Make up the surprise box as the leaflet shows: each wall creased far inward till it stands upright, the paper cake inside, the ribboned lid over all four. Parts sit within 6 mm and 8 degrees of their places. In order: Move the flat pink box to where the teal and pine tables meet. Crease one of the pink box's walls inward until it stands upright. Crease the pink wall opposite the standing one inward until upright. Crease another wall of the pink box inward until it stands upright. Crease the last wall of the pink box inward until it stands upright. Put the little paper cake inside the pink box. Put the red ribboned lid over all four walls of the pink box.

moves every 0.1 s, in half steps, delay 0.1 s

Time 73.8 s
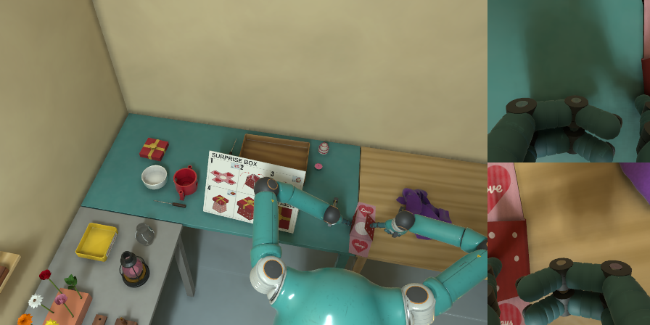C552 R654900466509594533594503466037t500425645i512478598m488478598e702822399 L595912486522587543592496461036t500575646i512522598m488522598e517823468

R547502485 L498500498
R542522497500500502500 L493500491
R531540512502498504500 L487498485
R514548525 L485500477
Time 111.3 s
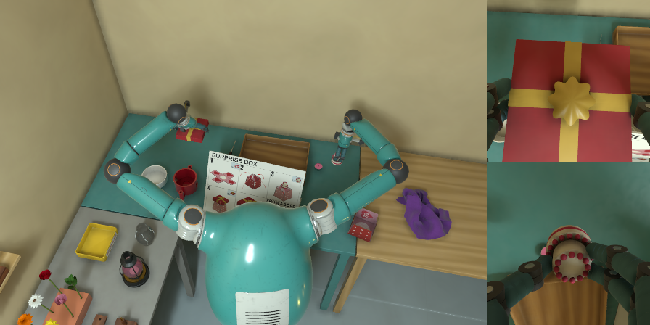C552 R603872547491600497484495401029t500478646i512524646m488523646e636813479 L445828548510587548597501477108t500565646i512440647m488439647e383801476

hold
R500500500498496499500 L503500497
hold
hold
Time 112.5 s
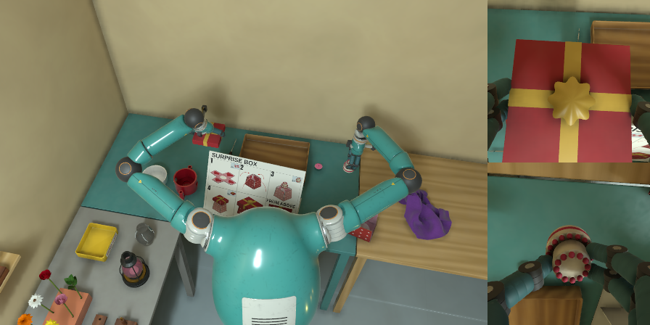C552 R619872534491600495489494401029t500478646i512524646m488523646e650813463 L464828541513588547597499474108t500565646i512440647m488439647e398801474

B471468477
B469466475
B468465475
B466464474
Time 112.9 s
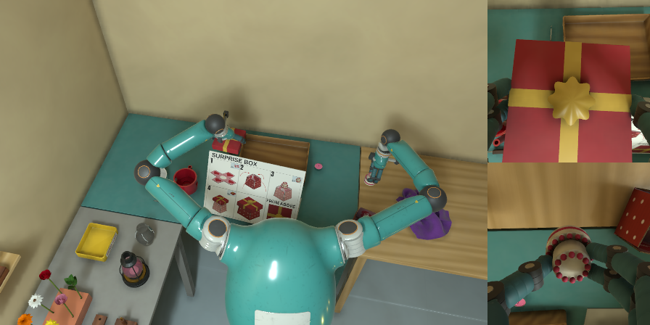C552 R641872513491600496482495402029t500478646i512524646m488523646e668813440 L487828531516588546594499467108t500565646i512440647m488439647e417801469

B466463474
B466463473
B467464474
B468465475
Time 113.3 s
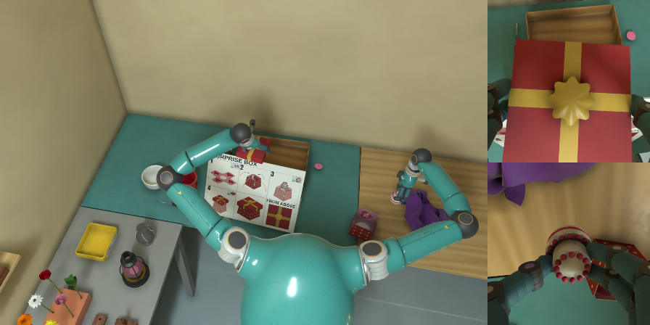C552 R665872488490599497475495403029t500478646i512524646m488523646e686813413 L513828518520587544592500460108t500565646i512440647m488439647e438801462

B470467477
B472469478
Li500506501m500503500 B474472480
B477475482
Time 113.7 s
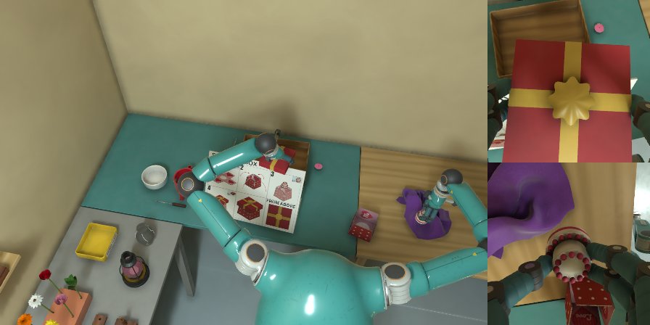C552 R682872468490600498469495405029t500478646i512524646m488523646e696813395 L532828507522587543589500454108t500565646i512440647m488439647e452801457

B481479485
R498500502500500500500 B485483488
R498500502 B489487491
B493492494
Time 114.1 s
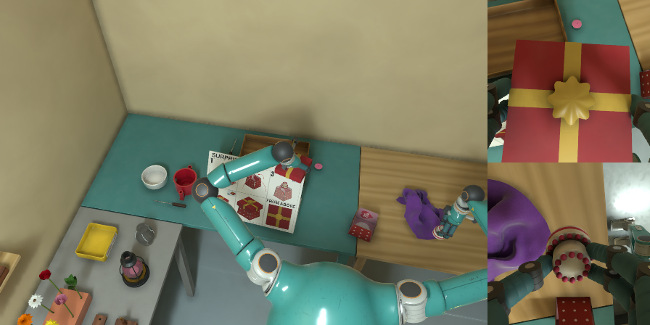C552 R695872450490599498464495407029t500478646i512524646m488523646e706813376 L547828497525587542587500450108t500564646i512440647m488439646e465801451

hold
hold
hold
hold
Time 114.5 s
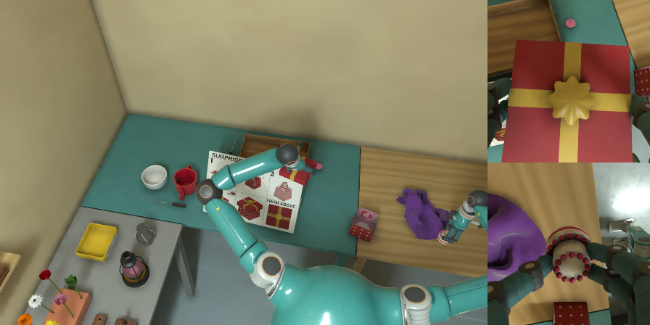C552 R696872448490599498463495407029t500478646i512524646m488523646e706813374 L549828496525587542586499449108t500564646i512440647m488439646e466801450

hold
R492510502 L512502484
R478520507500498500500 L527506469500498500500
R454522513500488500500 L541510451
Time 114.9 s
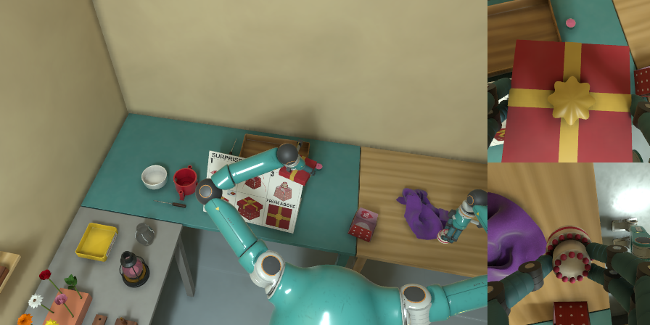C552 R695873449490599498463495407029t500478646i512524646m488523646e706814375 L550829494525587542586499449108t500564646i512440647m488439646e467801451

R434518518500480498500 L552512437500498500500
R413512524500474498500 L560514427500498500500
R403506526498474498500 L562514426500496500500
R399504528498474498500 L564516424e561476526
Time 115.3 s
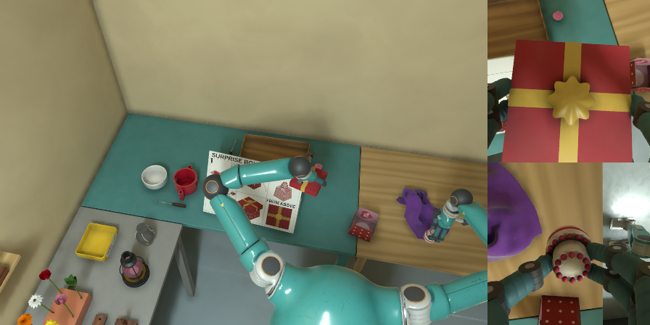C552 R680877453492600497478495403029t500478646i512524646m488523646e705817385 L561831480524587543587500451108t500564646i512440647m488439646e476799456

R397504529500472498500 L564516426498498500500
R397502529500472500500e470510573 L556514431498498500500
R397502529500474500500e464506575 L550512439
R397502529500474498500 L539508453500498500500
